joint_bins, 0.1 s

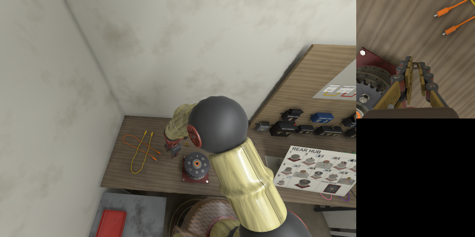R joints -49 15 38 103 1 24 -94, 341 362 105, 0 1 -100, 62 79 0, 11. Torso joints 295. Base. Camera 43 223 975, 53 19 -82, 35 -94 0

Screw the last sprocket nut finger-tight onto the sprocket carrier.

136 119 126 135 128 132 88 0 128 128 128 128
